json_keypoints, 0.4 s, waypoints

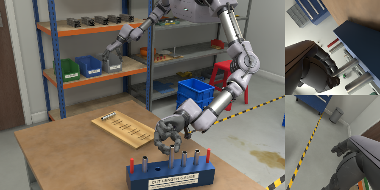R 322 -453 63, 0 0 -100, 100 0 0, 96, tips 15 -12 123, 26 105 124, 5 106 125, -16 106 122, -40 102 103. L 444 676 128, 24 97 -6, -97 25 5, 10, tips 15 -33 124, 22 -59 125, 5 -58 125, -12 -43 56, -28 -40 51. Base. Camera 789 1317 631, -33 -85 -41, -94 35 2
{"right": {"points": [322.4, -452.9, 183.2, 264.4, -453.0, 63.2, 380.4, -453.0, 63.2], "thumb": [15.0, -12.0, 123.1], "index": [25.9, 105.4, 124.4], "middle": [5.0, 106.3, 125.3], "ring": [-16.1, 106.2, 121.7], "little": [-39.7, 102.0, 103.2]}, "left": {"points": [414.4, 559.6, 134.3, 428.8, 679.6, 128.4, 458.2, 672.1, 126.8], "thumb": [14.8, -33.4, 124.4], "index": [21.5, -59.1, 125.4], "middle": [5.0, -58.5, 125.0], "ring": [-11.8, -43.3, 55.5], "little": [-27.8, -40.3, 51.0]}, "base": [0.0, 0.0, 0.000]}

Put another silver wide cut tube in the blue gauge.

{"right": {"points": [322.4, -452.8, 183.2, 264.4, -452.7, 63.2, 380.4, -452.7, 63.2]}, "left": {"points": [413.7, 559.6, 106.6, 433.7, 678.2, 101.3, 453.1, 673.2, 100.4], "thumb": [16.8, -52.2, 118.2], "index": [20.6, -50.1, 122.1], "middle": [5.0, -49.2, 120.6], "ring": [-11.7, -43.4, 55.6], "little": [-27.6, -40.4, 51.0]}, "base": [-0.1, -0.1, 0.000]}
